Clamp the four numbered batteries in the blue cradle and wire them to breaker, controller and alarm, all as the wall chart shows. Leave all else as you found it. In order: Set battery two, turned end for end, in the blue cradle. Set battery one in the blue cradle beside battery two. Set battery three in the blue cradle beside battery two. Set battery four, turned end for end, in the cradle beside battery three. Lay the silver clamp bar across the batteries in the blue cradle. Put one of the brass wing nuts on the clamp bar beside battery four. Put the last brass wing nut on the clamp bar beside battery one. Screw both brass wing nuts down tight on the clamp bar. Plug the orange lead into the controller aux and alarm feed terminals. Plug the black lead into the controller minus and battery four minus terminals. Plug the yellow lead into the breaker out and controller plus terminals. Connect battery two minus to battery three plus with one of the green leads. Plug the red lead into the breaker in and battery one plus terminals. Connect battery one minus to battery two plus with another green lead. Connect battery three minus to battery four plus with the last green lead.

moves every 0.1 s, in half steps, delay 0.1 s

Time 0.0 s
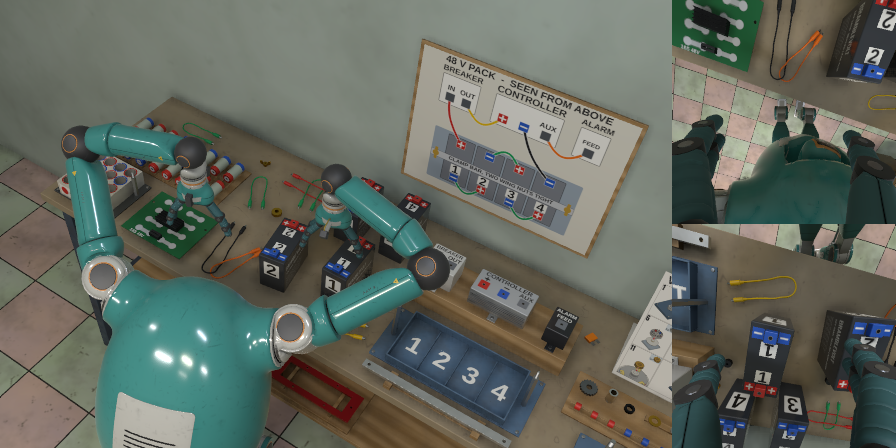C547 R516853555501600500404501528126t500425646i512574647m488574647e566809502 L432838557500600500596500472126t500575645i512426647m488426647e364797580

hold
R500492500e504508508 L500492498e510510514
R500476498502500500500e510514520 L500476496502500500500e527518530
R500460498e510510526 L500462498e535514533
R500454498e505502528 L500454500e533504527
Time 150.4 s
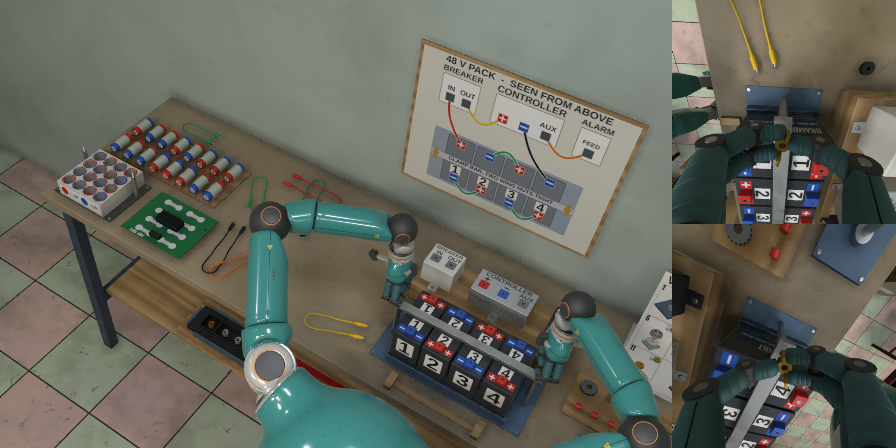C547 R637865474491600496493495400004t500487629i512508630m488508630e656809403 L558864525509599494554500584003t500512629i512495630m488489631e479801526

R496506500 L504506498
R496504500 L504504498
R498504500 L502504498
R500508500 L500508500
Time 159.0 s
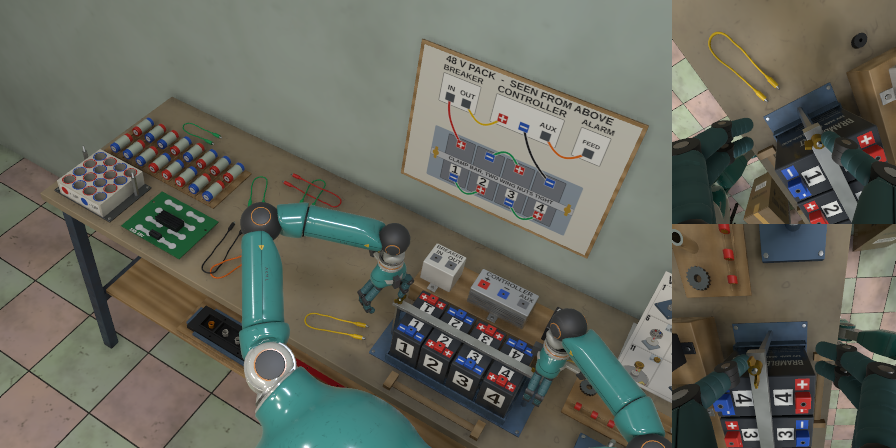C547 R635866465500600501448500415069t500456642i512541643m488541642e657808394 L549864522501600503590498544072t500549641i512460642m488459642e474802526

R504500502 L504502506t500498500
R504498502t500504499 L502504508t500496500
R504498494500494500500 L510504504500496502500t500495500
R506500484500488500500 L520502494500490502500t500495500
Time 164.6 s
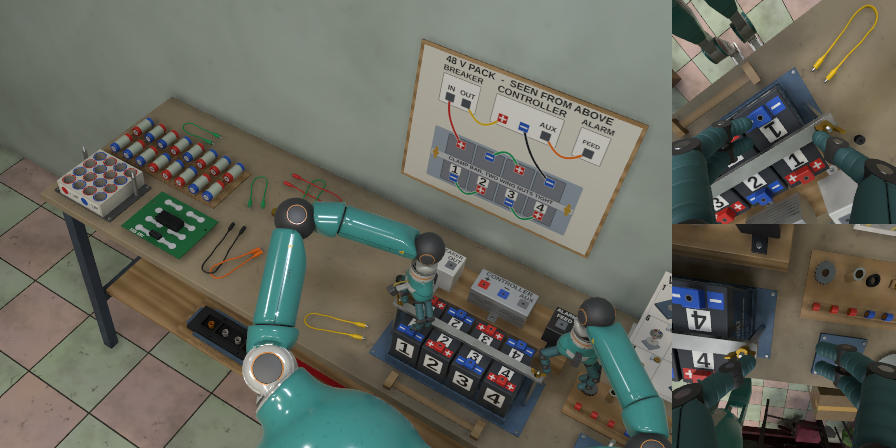C547 R647862469499600499593501463063t500462641i512541643m488541642e658811397 L563860513497600500465499593063t500539641i512459643m488459642e491793521

R450502515500500500500t500497501 L475502550498500496500
R478500504 L488500520
Rt500499500
hold
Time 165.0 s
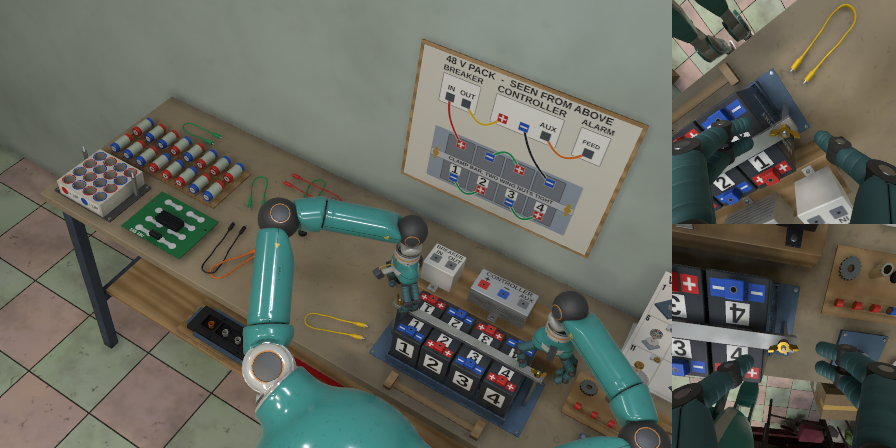C547 R636862473500600499593500463066t500459642i512541643m488541642e657811402 L558860523500600499464501593065t500541641i512459643m488459642e484795523

hold
hold
hold
hold
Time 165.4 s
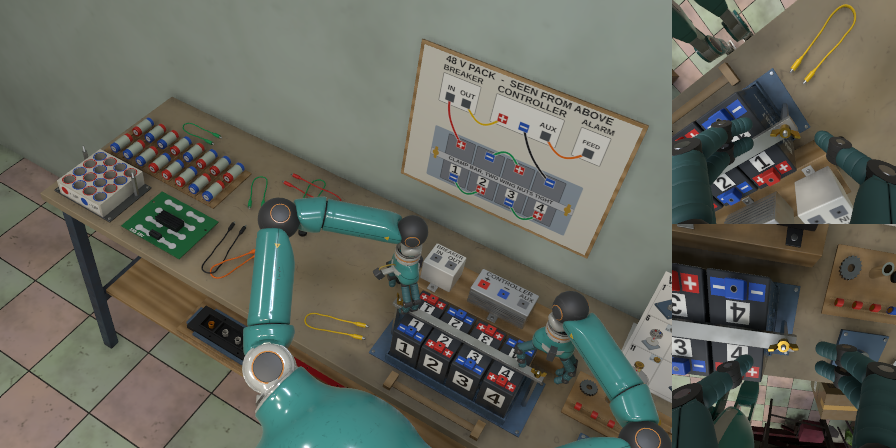C547 R636862472499600499593501463066t500458642i512541643m488541642e657811402 L558860523499600499464500593065t500542641i512459643m488459642e484795523

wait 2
R502508500500484498500t500504495i500491489m500491489 L500506500500486500500t500496496i500509489m500508489
R502516500500468498500t500511489i500488488m500488488 L500514500502472500500t500489489i500512488m500512488
R502520500500464500500t500511489i500489490m500489490 L500518500502466498500t500489489i500511490m500511490
R502518500502466500500t500508492i500490496m500490496e500502498 L500516500502468498500t500492492i500510496m500510496
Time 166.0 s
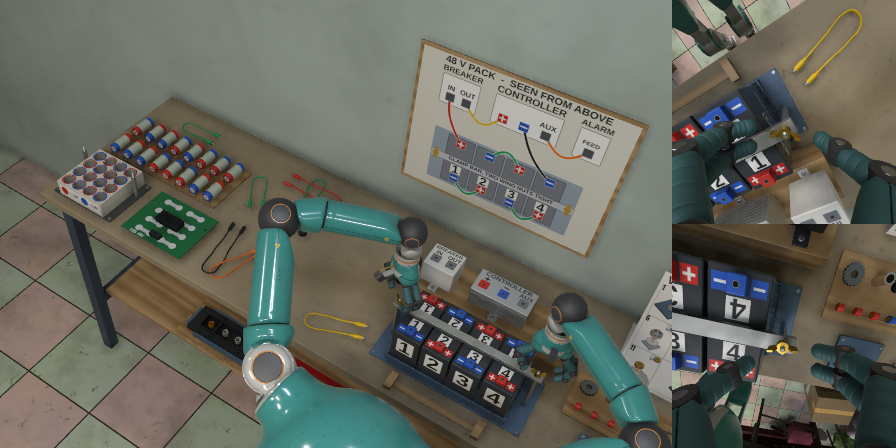C547 R636863472500600499597500474053t500463637i512533635m488533635e657812402 L558862523499600500455500589053t500537637i512467635m488467634e484795523

R502518500502480500500i500491499m500490499 L498516500500482500500i500509499m500511499
R502516500t500502499i500487500m500488500 L500516498500494500500t500498499i500513499m500512500
R500516500500500500500t500504500i500494500m500495500 L500518500t500496500i500506499m500505500
R500514500t500506501i500494500m500495500 L500514500t500493501i500505500m500505500
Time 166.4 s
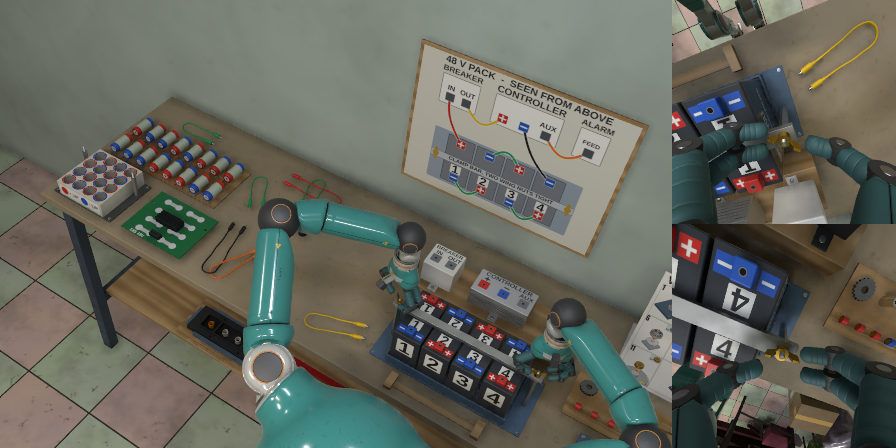C547 R637867472500600500599500490034t500471629i512522631m488521631e658813401 L558865523500600500442500581033t500529629i512478631m488479631e484796523

R500512500t500511500i500496499m500496499 L500510500t500489500i500503500m500503500
Rt500502499m500497499 Lt500498499i500503499m500503499
R500502500t500509495i500490496m500491496 L500502500t500491495i500509496m500509496
Rt500503500i500499500m500499500 Lt500497500i500501500m500501500
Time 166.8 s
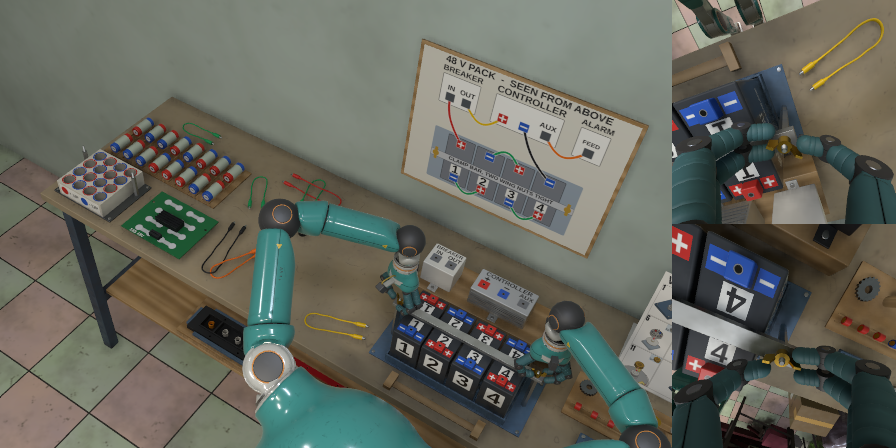C547 R637870472500600500599500490020t500479630i512516631m488516630e658814401 L558868523500600500442500581019t500520629i512484631m488484631e484797524

Rt500504501
Rt500499502i500500501m500501502 Lt500498500i500501500m500502500
Rt500503498i500498499m500497499 Lt500494497i500505498m500505498
Lt500497499i500503499m500503499
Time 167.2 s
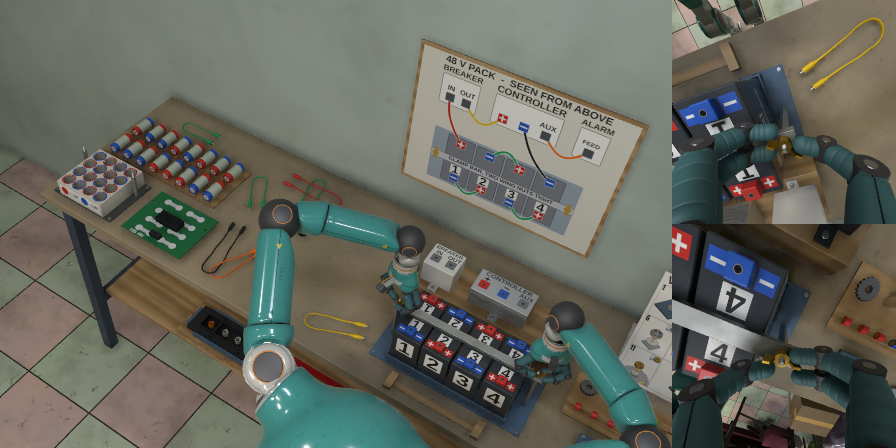C547 R637870472500600500599500490014t500483629i512513630m488514630e658814401 L558868523500600500442500581014t500517629i512486630m488486630e484797524

Rt500503499i500499499m500498499 Lt500499500i500503500m500503499
Rt500500501i500501500m500501501 Lt500501501i500501501m500503500
Rt500499501i500497500m500499501 Lm500502500
R500500500500506500500 L500500500500506500500m500503500
R498500500500540500500i500499500m500501500 L498500502500540500500t500500501
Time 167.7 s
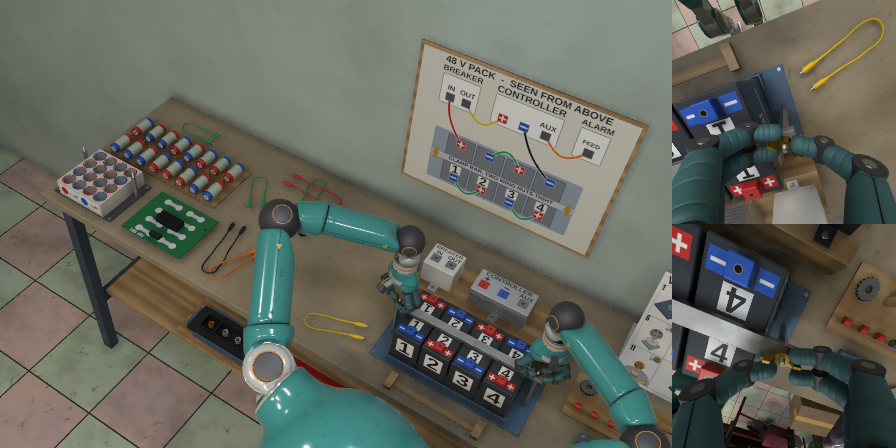C547 R637870472500600500599500490011t500484628i512512630m488512630e658814401 L558868523500600500442500581008t500515628i512490629m488488630e484797524

R496500502500576500500t500501500i500497500m500499500 L496500504500576500500e496508504
R494500502500592500500t500501500i500503500m500503500 L498502506500592500500i500496501m500497500
R496500504500596500500 L498502506500594502500
R496500506500598500500 L500502506500596502500
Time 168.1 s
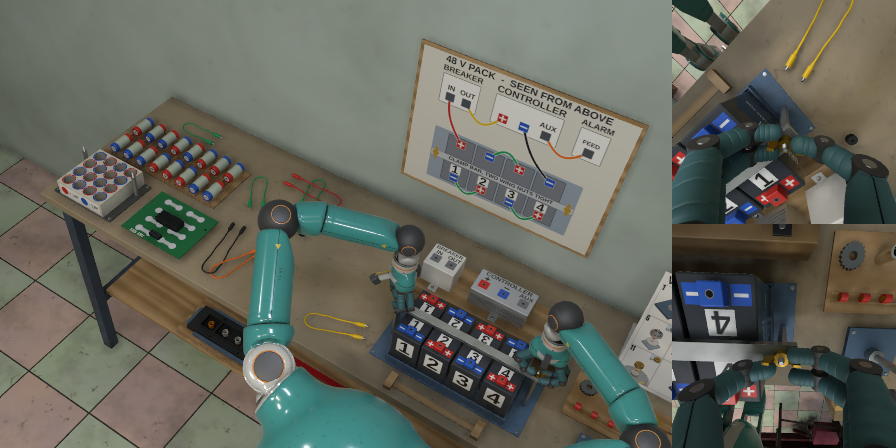C547 R636870472500600500584500446010t500484629i512511630m488511630e658813401 L557868524500600501485500599009t500515629i512490630m488489631e483799525

R498500506500598500500t500499500e494488504 L502502504498596500500i500498500
R500500506500598500500t500499501 L502500504498596500500
R502500506500600500500 L504500504500596500500i500499500e504510504
R502500506500600500500 L504502502500598502500
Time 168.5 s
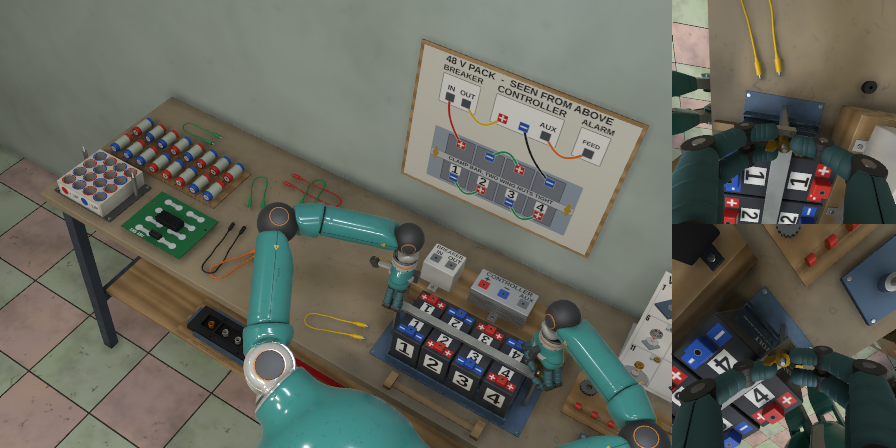C547 R635870473500600500528500404012t500485628i512513630m488514630e657811402 L557868525500600500552500585011t500515628i512486630m488487630e483803527

R504500506500598500500 L506502502500598500500t500501501
R504500506500598500500 L506500500500598500500
R506500504500598500500 L506500500500596500500e506506502
R506500504502590502500 L506500498500588502500
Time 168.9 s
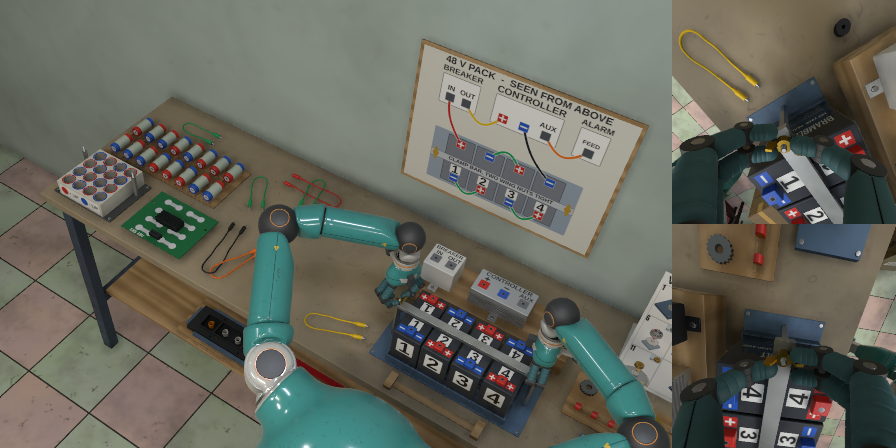C547 R635870475501600500457500410012t500485628i512514630m488514630e657810403 L558868526500600500595500530011t500514628i512486630m488487630e484805528

R506500502502580500500t500498501 L506500498500578500500
R506500502500570500500 L504502498500570500500
R506500502500562500500e496490502 L504500496500562500500m500499500
R506500500500552502500 L504500496502552500500
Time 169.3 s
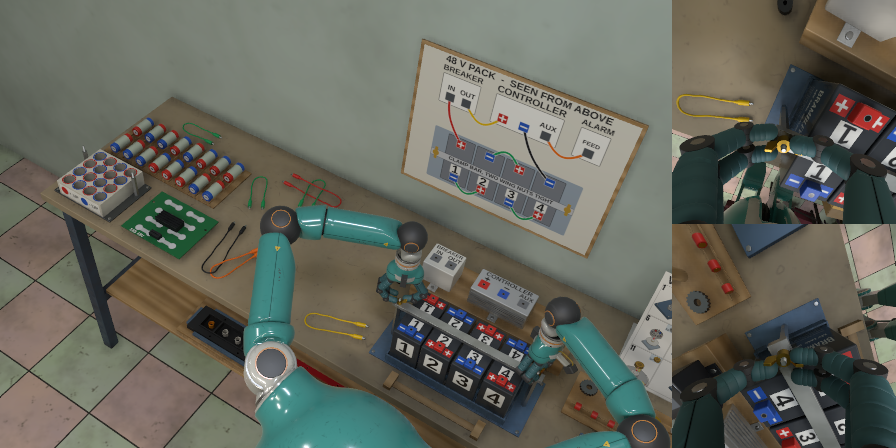C547 R636870475501600500415501447012t500485628i512514630m488514630e656809404 L559868526500600500597500475011t500514629i512486630m488487630e484807528

R506500500500542502500 L502502496502542500500
R506500500500532500500 L502500498500532500500
R504500500502524500500 L502500498500524500500
R504500500502516500500
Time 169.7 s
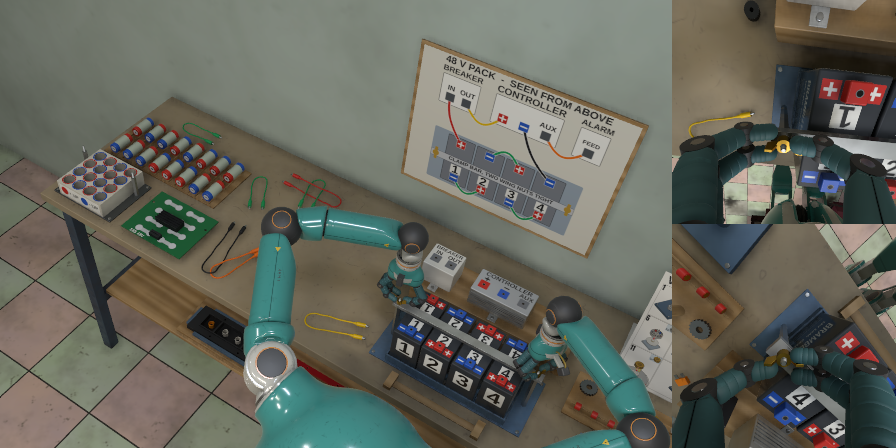C547 R636870475500600499404500472012t500485628i512514630m488514630e656808404 L560868526500600500586500449011t500514628i512486630m488486630e485808529

hold
hold
R504500500500512500500 L500500498500512500500
R504500500500518500500 L502500498500520500500
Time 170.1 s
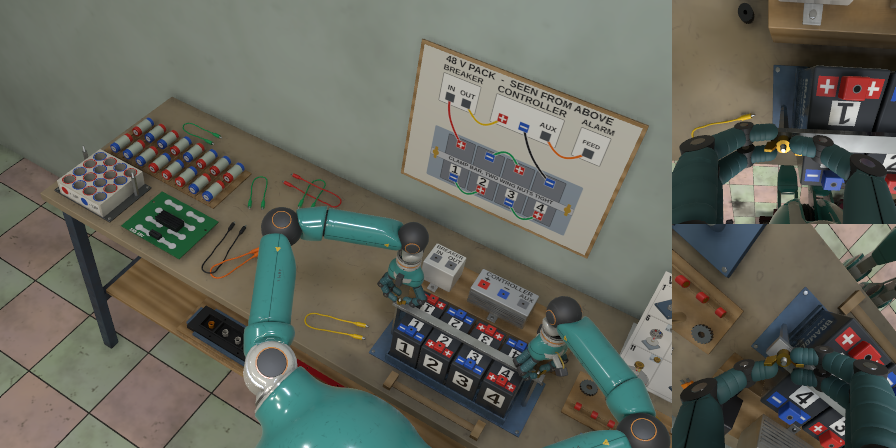C547 R636870475501600500403501477012t500485628i512514630m488514630e656808404 L560868526500600500584500445011t500514628i512486630m488486630e485808529

R504500500500528500500 L502500498500528500500
R506500500500538500500 L502500496502538500500
R506500500502542500500 L502500496502542500500
R500500500500492500500 L500500500500492500500
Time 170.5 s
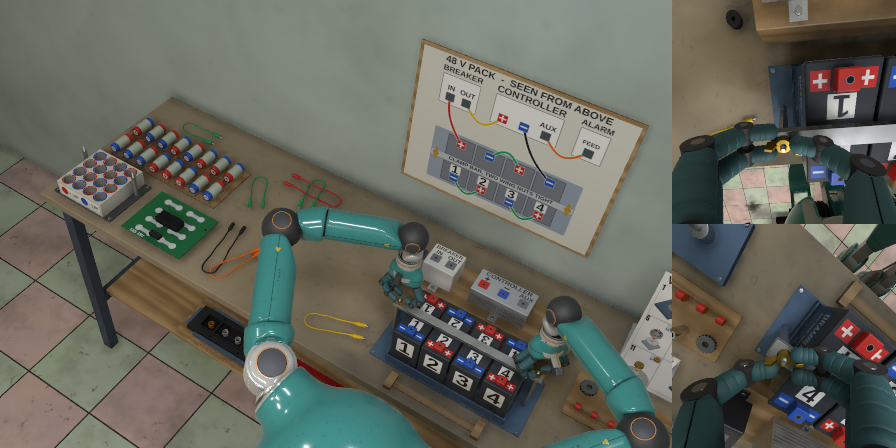C547 R636870475501600499400501492012t500485628i512514630m488514630e656808404 L560868525500600500574500433011t500514628i512486630m488486630e485809529

hold
hold
hold
hold
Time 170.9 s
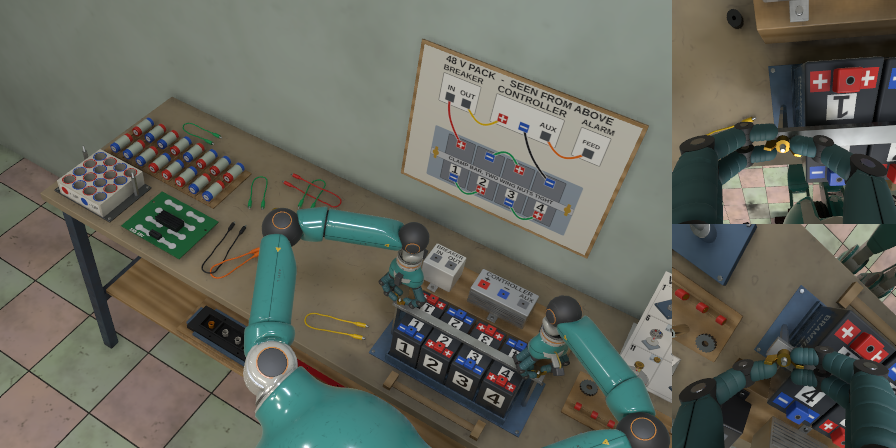C547 R636870475501600499401501488013t500484629i512514630m488514630e656808404 L560868525500600500577500436011t500514629i512486630m488486630e485809529

R502500500500510500500 L500500500500508500500
R502500500500518500500 L502500500500516500500
R502500500500526500500 L502500500500526500500
R502500500500530500500 L502500498500532500500
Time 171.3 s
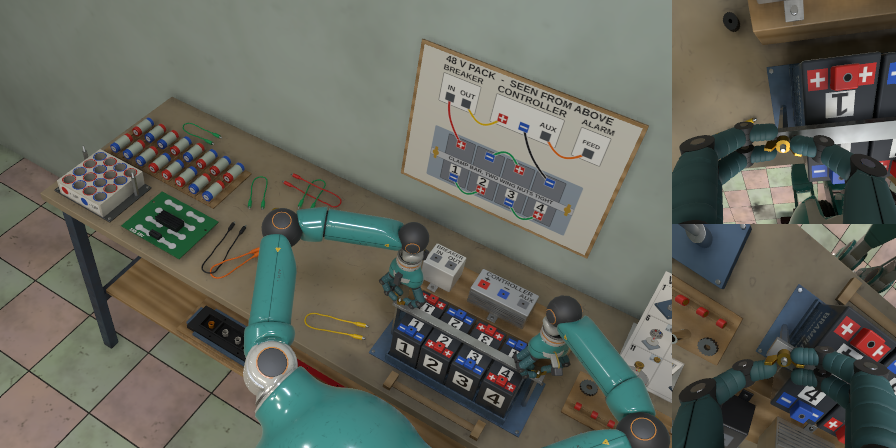C547 R636870475501600499400501495013t500484629i512514630m488514630e656808404 L560868525500600500573500432012t500515629i512486630m488486630e485810529

R502500500500530500500 L502500498500532500500
R502500500500530500500 L502500498500528500500
R502500500500524500500 L502500498500522500500
R500500500500498500500 L500500500500498500500
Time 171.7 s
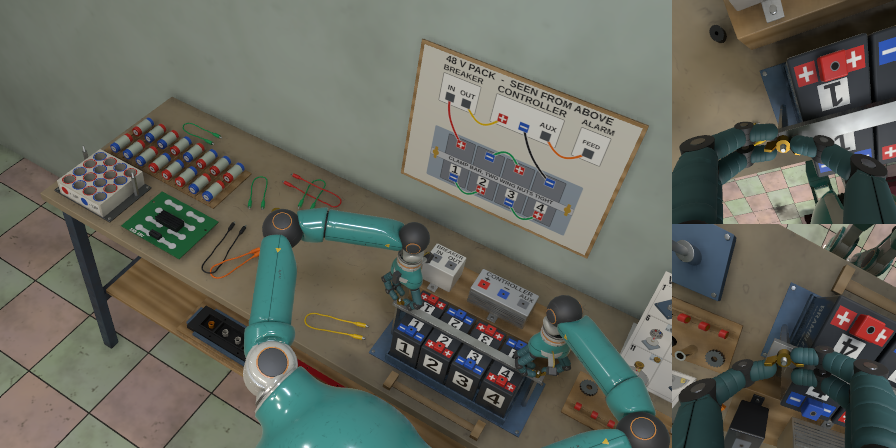C547 R637870475501600499401501512013t500484629i512514630m488514630e656808404 L560868525500600499560500420012t500515629i512486630m488486630e486811529

hold
hold
hold
hold
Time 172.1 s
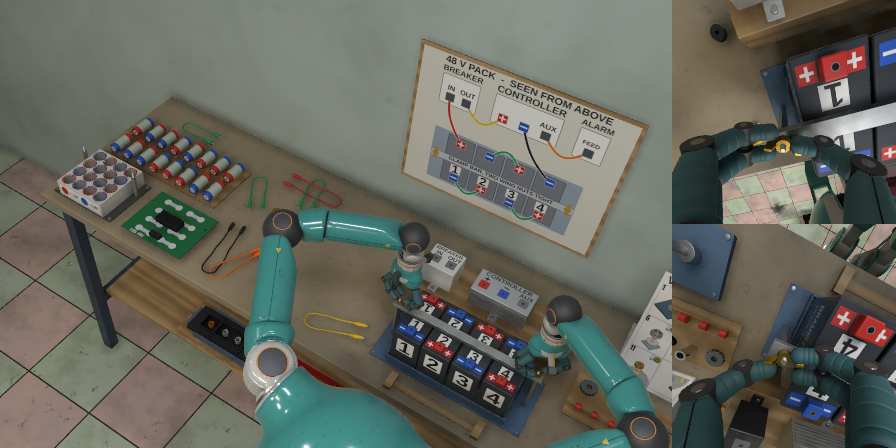C547 R637870475501600499401501510013t500484629i512514630m488514630e656808404 L560868525500600499561500421012t500515629i512486630m488486630e486811529

hold
R500500500500508500500 L500500500500504500500
R502500500500516500500 L500500500500508500500
R502500500500518500500 L500500500500510500500
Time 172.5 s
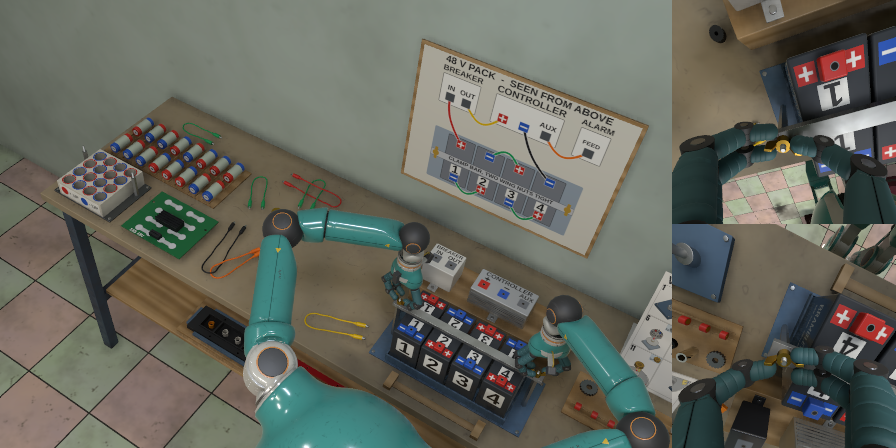C547 R637870475501600499401501514013t500484629i512514630m488514630e656808404 L560868525500600499560500420012t500515629i512486630m488486630e485811529

R502500500500518500500 L500500500500508500500
R502500500500516500500 L500500500500508500500
R502500500500514500500 L500500500500510500500
R502500500500512500500
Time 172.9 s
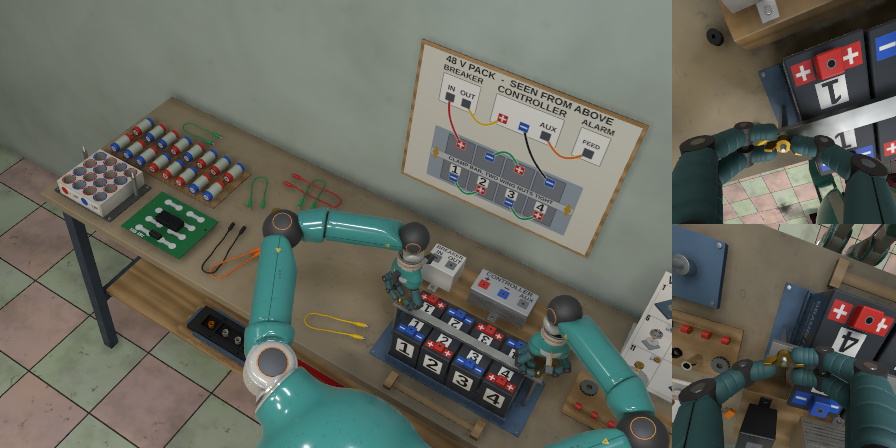C547 R637870475501600498402501522013t500484629i512514630m488514630e656808404 L560868525500600499557499418012t500515629i512486630m488486630e485811529

L500500500500506500500
R500500500502508500500 L500500500500508500500
R500500500502508500500
hold
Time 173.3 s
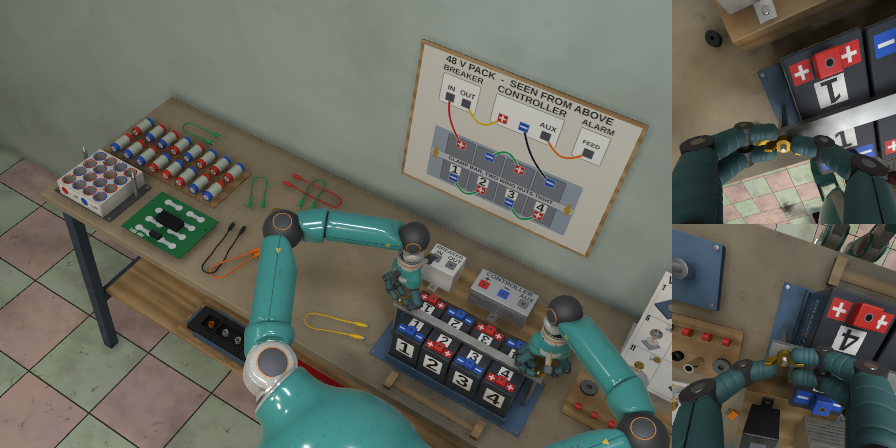C547 R637870475501600499403501525013t500484629i512514630m488514630e656808404 L560868525500600499555499417012t500515629i512486630m488486630e486811529

R500500500500506500500 L502500500502508500500
R500500500500508500500
L500500500500508500500
hold
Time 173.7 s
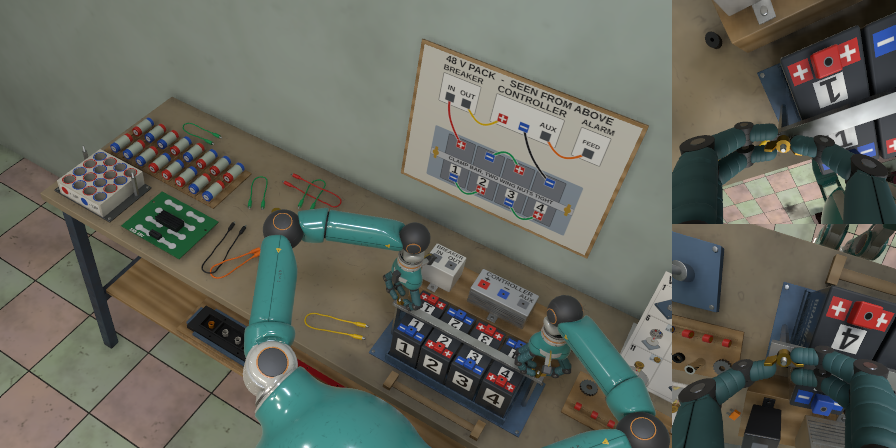C547 R637870475501600499404501526013t500484629i512514630m488514630e656808404 L560868525500600500554500416012t500515629i512486630m488486630e486811529

R500500500500506500500
L500500500500508500500
R502500500500506500500
R502500500500508500500 L502500500500508500500
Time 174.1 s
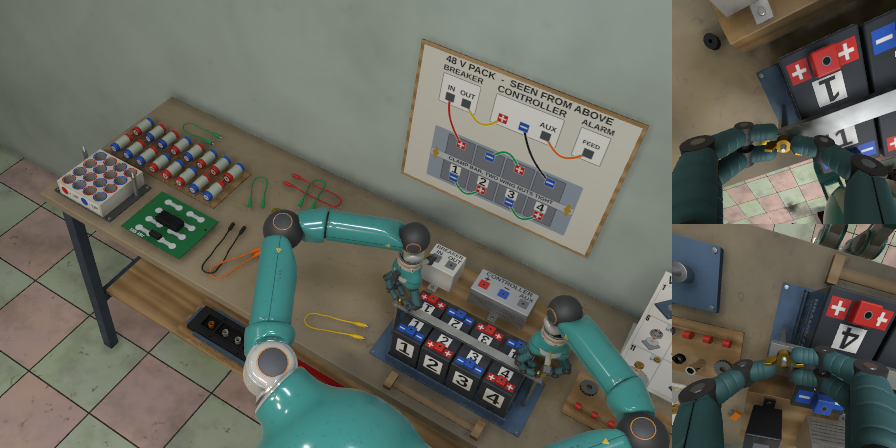C547 R637870475501600499404501527013t500484629i512514630m488514630e656808404 L560868525499600499552500415012t500515629i512486630m488486630e486811529

R502500500500510500500 L502500498500510498500
R502500500500510500500 L502500498500512498500
R500500500500510500500 L500500500500512500500
hold
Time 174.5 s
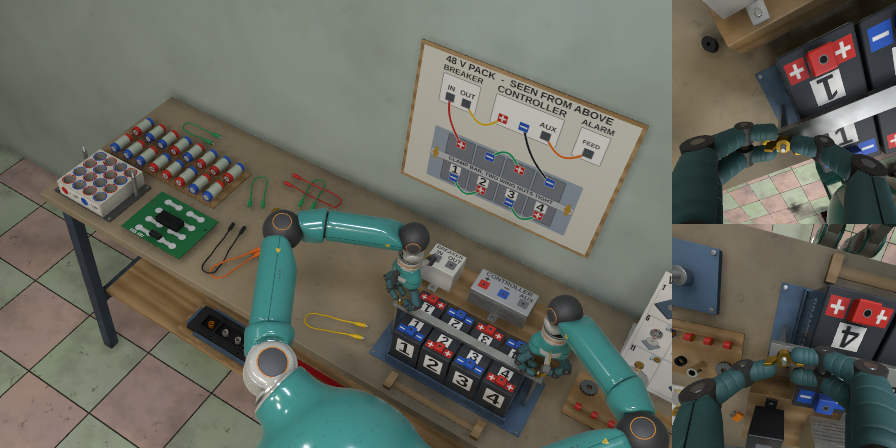C547 R637870475501600498404501530013t500484629i512514630m488514630e656808404 L560868525500600499549499413012t500515629i512486630m488486630e486811529

L502500500500510500500
R502500500502508500500
hold
R502500500500508500500 L500500500502508500500
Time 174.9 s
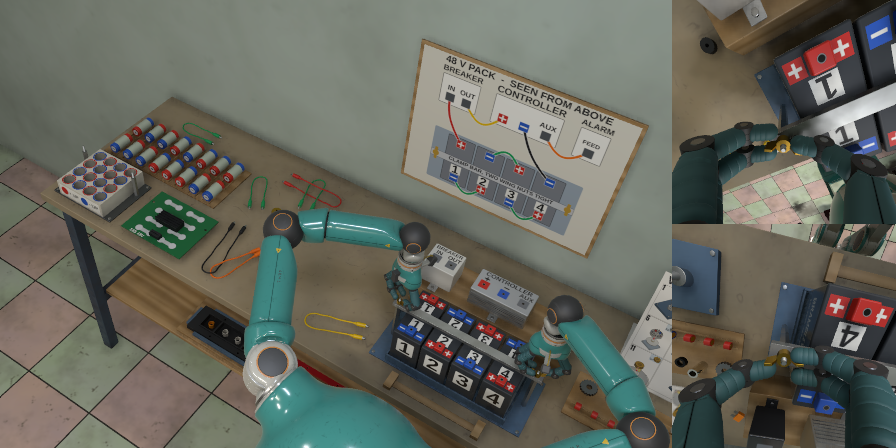C547 R637870475501600499405501531013t500484629i512514630m488514630e656808404 L560868525500600499548499412012t500515629i512486630m488486630e486811529

L500500500502510500500
R500500500500508500500
L502500500500508500500
R502500500500508500500
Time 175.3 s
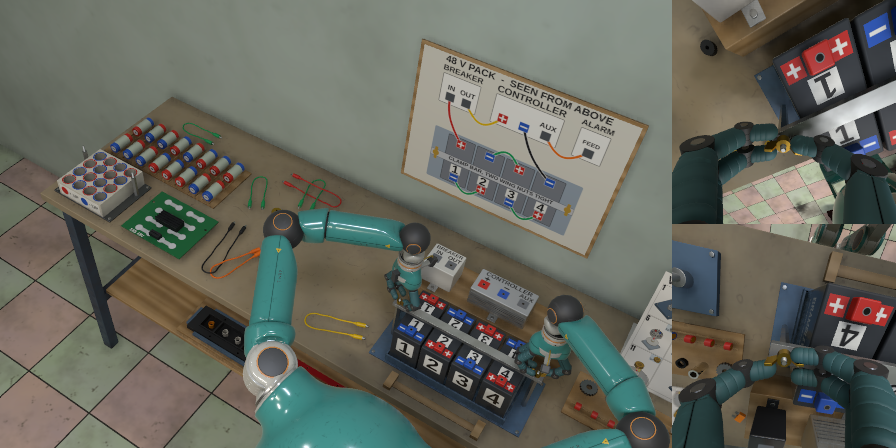C547 R637870475501600498405501532013t500484629i512514630m488514630e656808404 L560868525499600500546500411012t500515629i512486630m488486630e486811529

L502500500500508498500
R502500500500508500500
L500500500500508500500
R500500500502510500500 L502500500500510500500
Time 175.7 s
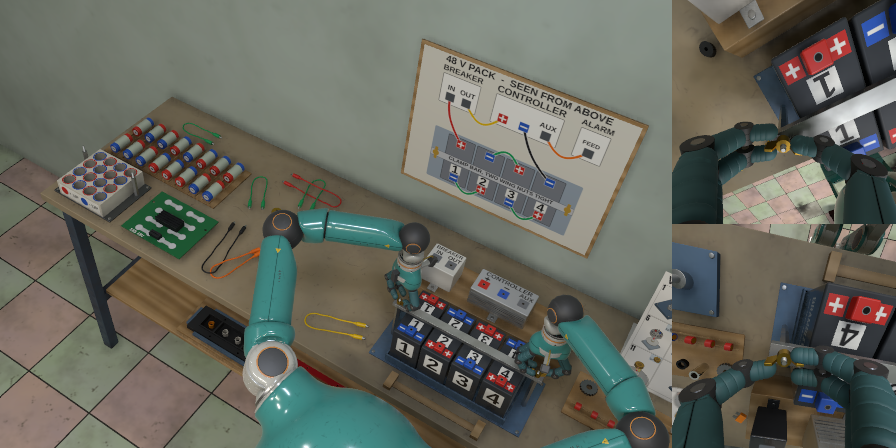C547 R637870475500600498405501533013t500484629i512514630m488514630e656808404 L560868525500600500545500411012t500515629i512486630m488486630e486811529

L502500498500512500500
R502500500500510500500 L502500498500512500500
L502500500500512500500
R502500500500510500500 L502500500500512500500
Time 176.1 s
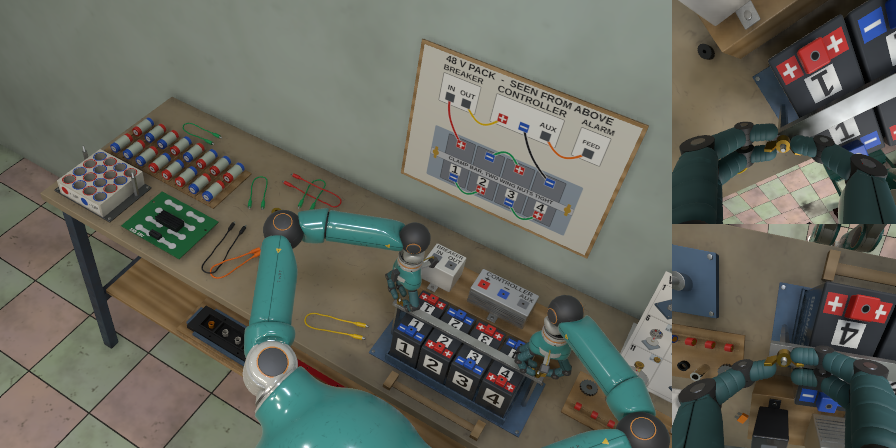C547 R637870475500600498406501534013t500484629i512514630m488514630e656808404 L560868525500600499542500409012t500515629i512486630m488486630e486812530

hold
L502500500500510500500
R502500500500510500500
L502500500500510498500
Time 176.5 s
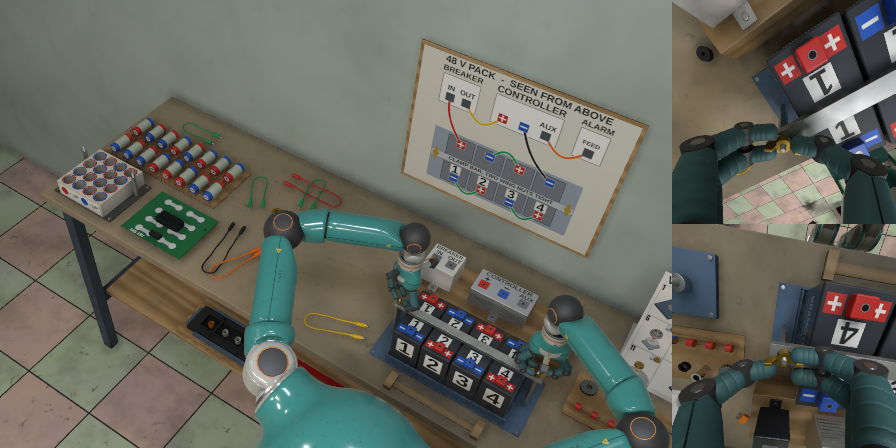C547 R637870475500600498407501535013t500484629i512514630m488514630e656808404 L560868525499600499539500408012t500515629i512486630m488486630e486812530

hold
R502500500502510500500 L502500500500510500500
L502500498500512500500
R502500500500510500500 L502500498502514500500
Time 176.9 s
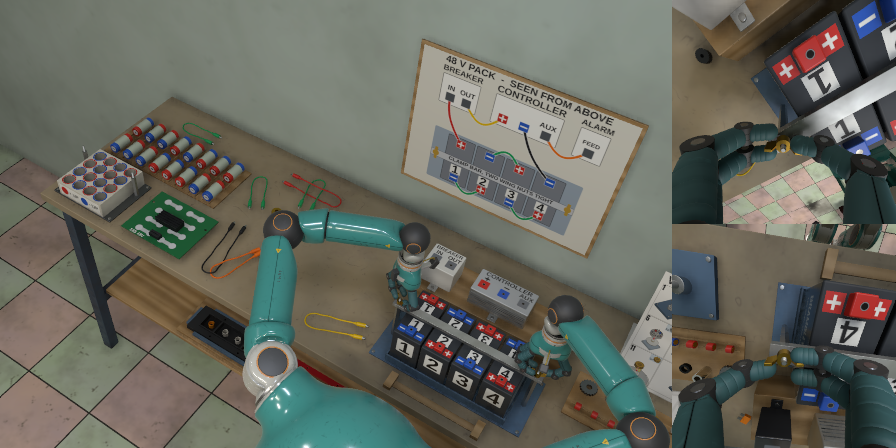C547 R637870475500600499407501537013t500484629i512514630m488514630e656808404 L560868525499600499537499407012t500515629i512486630m488486630e486812530

R502500500500512500500 L502500500500514500500
L502500500500512500500
R502500500500510500500
R500500500500500500500 L500500500500500500500
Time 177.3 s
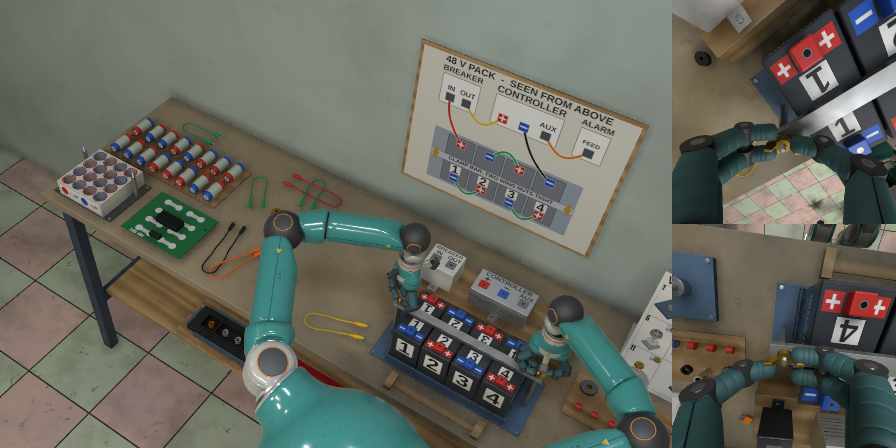C547 R637870475500600499408501539013t500484629i512514630m488514630e656808404 L560868525499600499534500406012t500515629i512486630m488486630e486812530

hold
hold
hold
hold
